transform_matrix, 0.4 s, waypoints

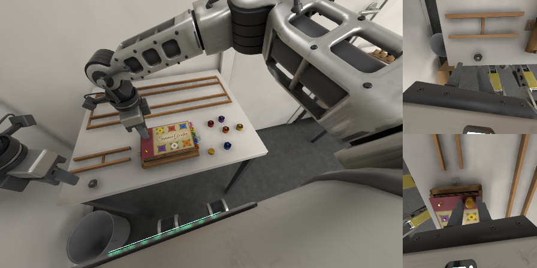R 416 83 847, 0 0 -100, 99 10 0, 30. L 304 280 864, 0 0 -100, -29 -96 0, 34. Base. Head -17 55. Camera 109 -21 1205, 55 -17 -82, -29 -96 0
right matrix: -0.102 0.995 0.001 0.416 0.995 0.102 -0.002 0.083 -0.002 0.001 -1.000 0.847; gripper: 0.030
left matrix: 0.958 -0.287 -0.002 0.304 -0.287 -0.958 0.003 0.280 -0.003 -0.002 -1.000 0.864; gripper: 0.034
base: 0.000 0.000 0.000
head: -0.297 0.960

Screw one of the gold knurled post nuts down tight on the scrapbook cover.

right matrix: -0.846 0.534 0.001 0.416 0.534 0.846 -0.001 0.083 -0.002 0.000 -1.000 0.847
